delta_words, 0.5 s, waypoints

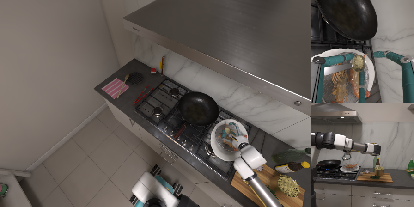R 500 869 345, 11 65 75, 91 -38 19, 52, tips 0 -30 200, 33 19 199, -26 14 199. Base. Camera 1072, 0 84 54, 100 1 0

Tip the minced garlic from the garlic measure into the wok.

R left 74 up 7 away 124 tipaway 1 ccw 7 tipright 1 close 15t500503499i500500500m504496499 B500500500
